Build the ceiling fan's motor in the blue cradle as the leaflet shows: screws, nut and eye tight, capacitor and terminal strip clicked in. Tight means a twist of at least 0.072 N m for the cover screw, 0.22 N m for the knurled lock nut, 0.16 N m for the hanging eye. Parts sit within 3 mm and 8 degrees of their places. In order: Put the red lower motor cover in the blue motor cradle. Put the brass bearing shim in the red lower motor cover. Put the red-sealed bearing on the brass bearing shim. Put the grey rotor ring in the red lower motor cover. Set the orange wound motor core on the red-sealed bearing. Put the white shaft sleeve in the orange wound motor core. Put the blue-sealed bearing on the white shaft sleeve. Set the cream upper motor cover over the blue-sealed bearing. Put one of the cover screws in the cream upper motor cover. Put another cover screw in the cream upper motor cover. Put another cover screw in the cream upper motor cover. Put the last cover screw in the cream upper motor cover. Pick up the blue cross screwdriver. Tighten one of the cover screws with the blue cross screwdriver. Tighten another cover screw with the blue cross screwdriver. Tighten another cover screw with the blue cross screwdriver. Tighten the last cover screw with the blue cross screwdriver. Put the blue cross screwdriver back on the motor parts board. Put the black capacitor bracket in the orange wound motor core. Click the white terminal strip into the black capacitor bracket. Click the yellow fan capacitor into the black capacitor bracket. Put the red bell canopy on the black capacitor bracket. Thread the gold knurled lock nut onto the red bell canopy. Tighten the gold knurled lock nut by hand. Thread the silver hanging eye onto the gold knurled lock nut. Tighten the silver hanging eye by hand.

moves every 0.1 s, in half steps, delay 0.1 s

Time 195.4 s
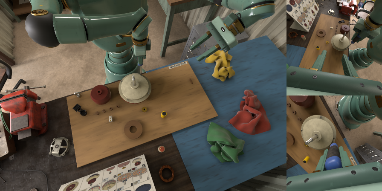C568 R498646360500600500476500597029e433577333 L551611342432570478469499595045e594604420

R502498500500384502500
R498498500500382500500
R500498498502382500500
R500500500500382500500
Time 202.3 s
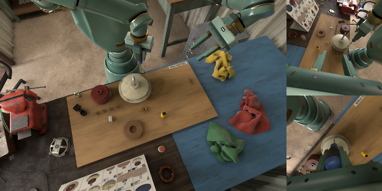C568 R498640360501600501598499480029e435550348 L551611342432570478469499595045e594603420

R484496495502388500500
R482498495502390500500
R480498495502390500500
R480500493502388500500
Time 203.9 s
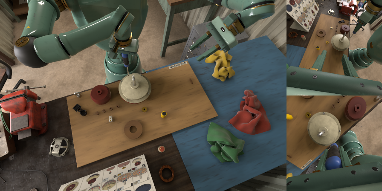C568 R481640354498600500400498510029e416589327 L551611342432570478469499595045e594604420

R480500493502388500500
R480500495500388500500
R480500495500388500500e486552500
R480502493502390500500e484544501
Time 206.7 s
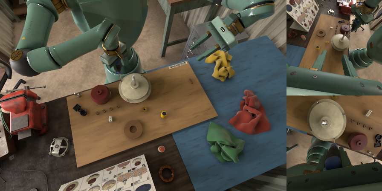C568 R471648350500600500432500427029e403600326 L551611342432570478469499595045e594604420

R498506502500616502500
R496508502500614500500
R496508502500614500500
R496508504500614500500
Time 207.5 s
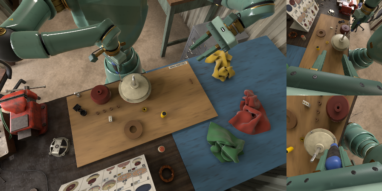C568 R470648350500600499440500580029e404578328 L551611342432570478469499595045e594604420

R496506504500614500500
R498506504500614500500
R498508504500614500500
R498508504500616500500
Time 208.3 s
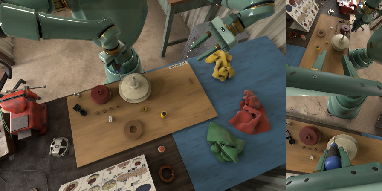C568 R471648351500600500584500555029e408560335 L551611342432570478469499595045e594604420

R498506498500616502500
R498506500498614502500
R498506500498616502500
R496504500498616502500
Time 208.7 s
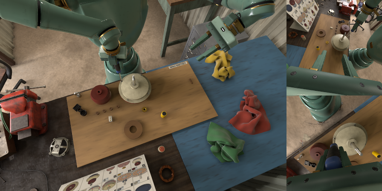C568 R471648351501600500599499486029e411553339 L551611342432570478469499595045e594604420

R496504500498616502500
R498504498498608504500
R498504500498570504500
hold
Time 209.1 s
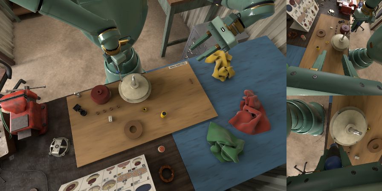C568 R472648351501600500562500421029e417544347 L551611342432570478469499595045e594604420

R496504498500506504500
hold
hold
R498492500500500502500
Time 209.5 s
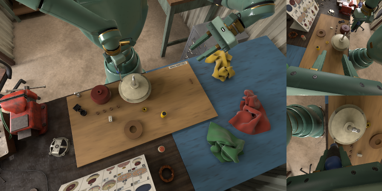C568 R472648351501600501558500418029e418543348 L551611342432570478469499595045e594604420

R494484502498494502500
R492486500500452502500
R498494502502406502500
R500498502502382502500
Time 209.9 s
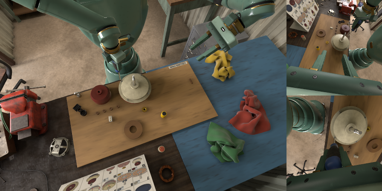C568 R471646351500600500575500434029e416543347 L551611343432570478469499595045e594603420

R500498500502378500500
R498500502502378500500
R496500502502378500500
R496500500502378500500
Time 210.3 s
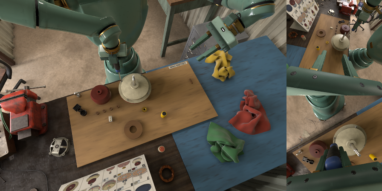C568 R471646351499600500599501517029e410554338 L551611342432570478469499595045e594604420

R498498500502378500500
R498500500502378500500
R498500502500378500500
R498500500500376500500
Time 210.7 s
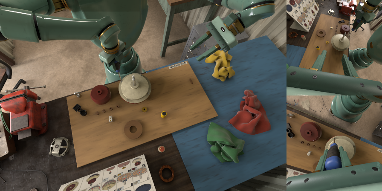C568 R470646351500600500549500587029e405564332 L551611342432570478469499595045e594603420

R502498498502376502500
R502498498502378502500
R500500500500378500500
R500500500500376500500
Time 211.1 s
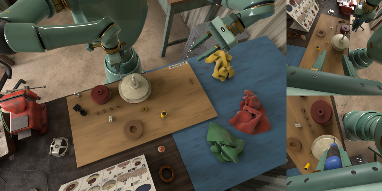C568 R470646350499600500462499592029e404574329 L551611342432570478469499595045e594604420

R502498498502378500500
R502498498502378500500
R502500502500378500500
R502500502500376500500
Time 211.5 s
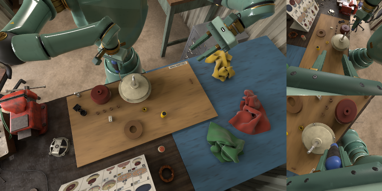C568 R470646350499600500404499528029e403584327 L551611342432570478469499595045e594604420

R502500500502378500500
R502500500502378500500
R502498502500378500500e510550500
R502498502500376500500
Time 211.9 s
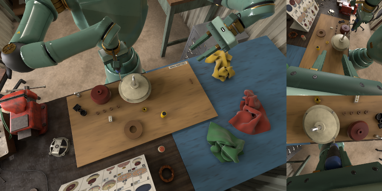C568 R471646350499600500418500443029e403593326 L551611342432570478469499595045e594604420

R500500504500376500500
R500500504500378500500
R500498506500376500500
R500498504500378500500e512548508
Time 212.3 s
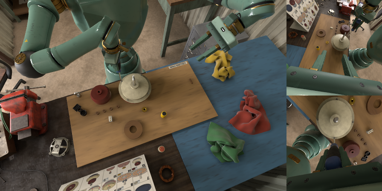C568 R471646350500600500495500400029e405603326 L551611342432570478469499595045e594603420

R502500504500386502500e508534504
R502502502500420502500
R498504500500458500500
R498502500500486500500
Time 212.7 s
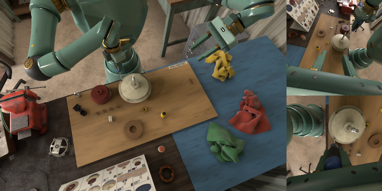C568 R471646351499600500560500420029e407610327 L551611342432570478469499595045e594604420

hold
R500498502500500500500
hold
R498500500
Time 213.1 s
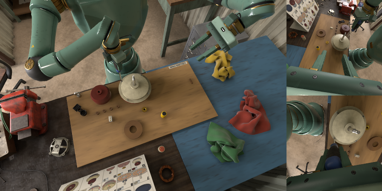C568 R471647351499600500563500422029e407611327 L551611342432570478469499595045e594604420

R500504500
R500508502
R500512502
R500512502500508500500
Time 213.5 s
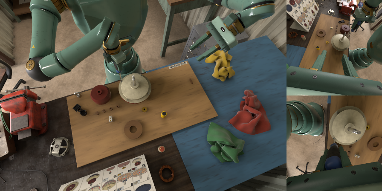C568 R471648351500600500562500422029e407612328 L551611342432570478469499595045e594604420

R500510500500544500500
R500510498500584500500
R500510498500604500500
R498508498500608500500
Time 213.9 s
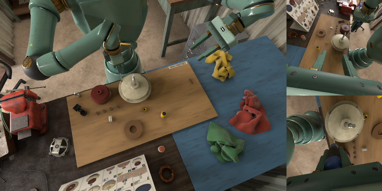C568 R471649351500600500527500404029e406610327 L551611343432570478469499595045e594603420

R498506498500610500500
R496506500500612500500
R496506500500610500500
R498506500500610502500
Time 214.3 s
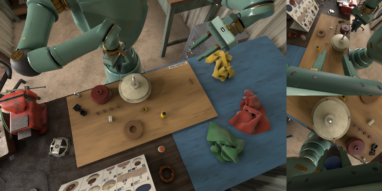C568 R471649350500600499451500413029e404600326 L551611342432570478469499595045e594604420

R496506498502612502500
R494506502500612500500
R494506502500610500500
R498508504500608502500
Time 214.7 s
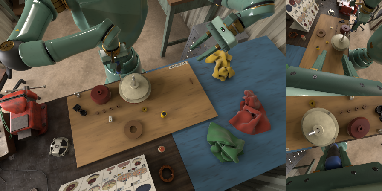C568 R471648350501600499403500475029e403591326 L551611342432570478469499595045e594604420

R498508502502610502500
R496506504500612500500
R496506504500612500500
R496508504500610500500
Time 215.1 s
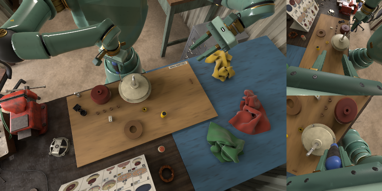C568 R470648350500600499414500551029e403582327 L551611342432570478469499595045e594604420

R496508502502610500500
R498506504500610500500
R498506504500610500500
R498508504500610500500
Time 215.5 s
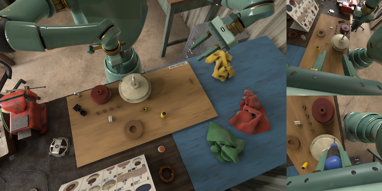C568 R470648350500600499476501597029e404573329 L551611342432570478469499595045e594604420

R498506504500610500500
R498506502500610500500
R498506502500610500500
R498506502500612500500
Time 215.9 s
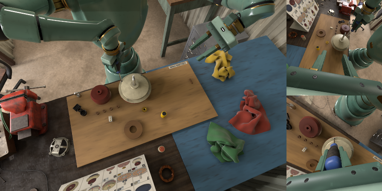C568 R470648351500600500552500585029e407564332 L551611342432570478469499595045e594604420

R500506502498610502500
R500506502498610502500
R500506500498612502500
R498506500498612502500
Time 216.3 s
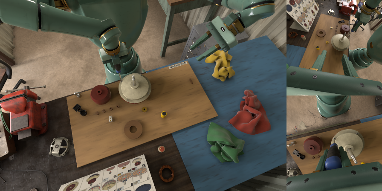C568 R471648351500600500597500523029e411555337 L551611342432570478469499595045e594604420

R498506500498610502500
R496506498498610502500
R496504498498610502500
R498504498498604504500
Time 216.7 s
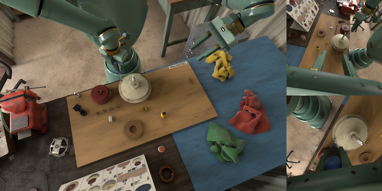C568 R471648351501600501585499447029e416546344 L551611342432570478469499595045e594604420

R496504500498568504500
R496504500
hold
hold
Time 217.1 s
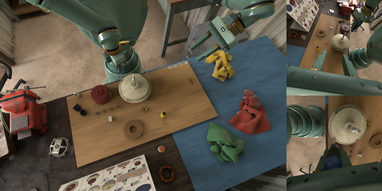C568 R472648351501600500558500418029e420541350 L551611342432570478469499595045e594604420

R498492500500500502500
R496484500500492504500
R494486500500454504500
R498494504500410502500
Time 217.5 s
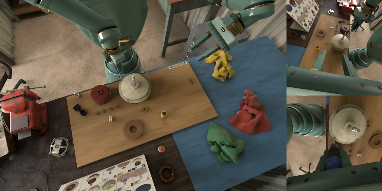C568 R471646351499600500563501422029e419541350 L551611342432570478469499595045e594604420

R496498504500388500500
R498500502502384500500
R498500502502382500500
R496500500502382500500
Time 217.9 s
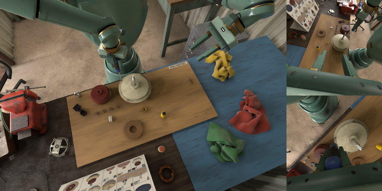C568 R471646351499600500600501491029e413549342 L551611342432570478469499595045e594603420

R498498500502382502500
R500498500502384502500
R498500500502384500500
R498500500502384500500
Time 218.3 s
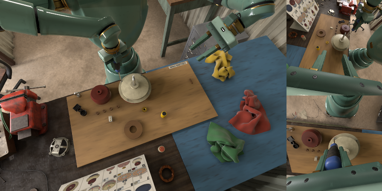C568 R470646351499600500572501569029e408559335 L551611342432570478469499595045e594603420

R498500498502382500500
R498498500500384500500
R500498500500384500500
R502500502500384502500
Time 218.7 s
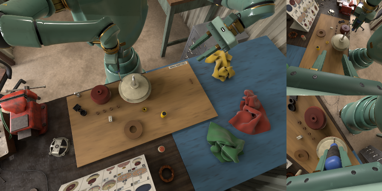C568 R470646351500600500494500600029e404569331 L551611342432570478469499595045e594604420

R502500498502384502500
R500500498502382500500
R502500498502382500500
R502498500500384500500
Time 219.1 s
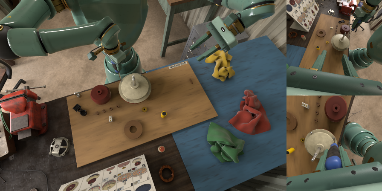C568 R470646350499600500421499561029e403578328 L551611342432570478469499595045e594603420

R502498500500384500500
R502500500502382500500
R502500500502382500500
R502500504500390500500
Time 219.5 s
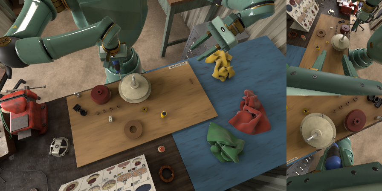C568 R471646350499600500402499480029e403587326 L551611342432570478469499595045e594603420

R502500504500424500500
R500502502500460500500
R500502500500484500500
hold
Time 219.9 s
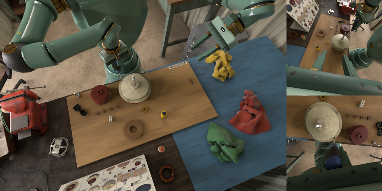C568 R471647350499600500422499437029e404593326 L551611342432570478469499595045e594603420

hold
hold
R500502500
R502506500
R502510500
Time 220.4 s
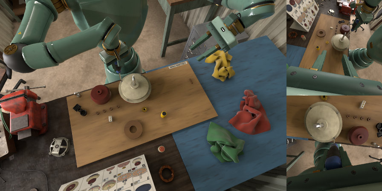C568 R471648350499600500423499437029e404594326 L551611342432570478469499595045e594604420

R502512500
R500512500500524500500
R498512500500566500500
R496512500500598498500
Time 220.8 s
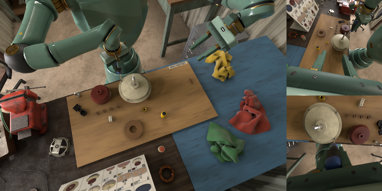C568 R471649350499600500411499454029e404593326 L551611343432570478469499595045e594603420

R494510500500608498500
R498508500500610500500
R498508502500610500500
R498508502500610500500
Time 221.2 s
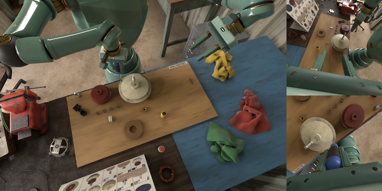C568 R471649350499600500402499521029e403586326 L550611342432570478469499595045e594604420

R496506502500610498500
R496506502500610498500
R500508504498610500500
R500508506498612500500
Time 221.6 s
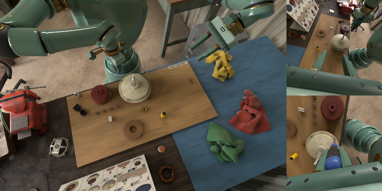C568 R470649350500600500446500584029e404578328 L550611342432570478469499595045e594604420

R500506504498612500500
R498506500500610498500
R498506500500610498500
R498508502498610498500
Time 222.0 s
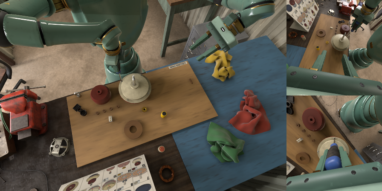C568 R470649351499600500522500597029e406568331 L551611342432570478469499595045e594604420

R500506502498612500500
R502506502498610500500
R502506500498612500500
R500506498498612500500
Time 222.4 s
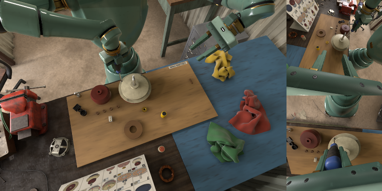C568 R471648351499600500590500543029e410557336 L551611342432570478469499595045e594604420

R500506498498610500500
R500506498498610500500
R498506500496610500500
R500504498496612502500
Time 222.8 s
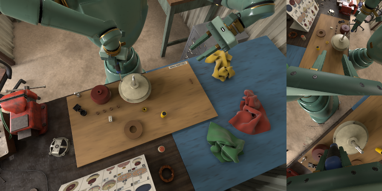C568 R471648351500600501597500475029e413551340 L551611342432570478469499595045e594604420

R500504498496610502500
R498504496498586502500
R498504496498544502500
R498504498498514502500
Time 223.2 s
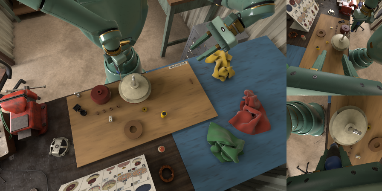C568 R472648351500600501561501421029e419543348 L551611342432570478469499595045e594604420

hold
hold
R500492502
R494484500498492500500
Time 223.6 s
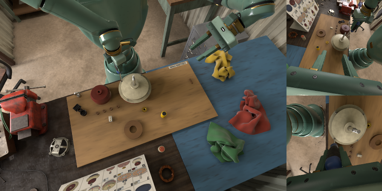C568 R472648351500600501559501419029e420543349 L551611342432570478469499595045e594604420

R494486502498452500500
R494494502500410500500
R500500502502388502500
R500500500502384502500
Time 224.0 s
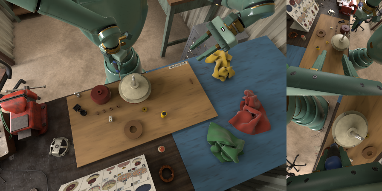C568 R471646351500600499588500452029e416544346 L551611342432570478469499595045e594603420

R500498500502382502500
R496498502502382500500
R496500502502384500500
R496500500502382500500
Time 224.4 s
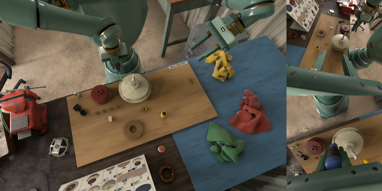C568 R471646351500600500594500535029e410555338 L551611342432570478469499595045e594603420

R500500498502382502500
R502498498502382502500
R500498498502384500500
R498500498502384500500
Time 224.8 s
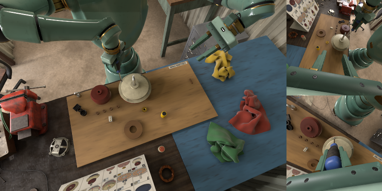C568 R471646350499600500535500594029e406565332 L551611342432570478469499595045e594604420

R498500502500382500500
R500500500500382500500
R500498500500382500500
R500498498502382500500
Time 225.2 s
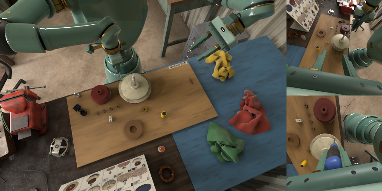C568 R470646350499600500452500588029e404575329 L551611342432570478469499595045e594603420

R500500498502384500500
R502500500500382500500
R504500502500384500500
R502498502500382500500
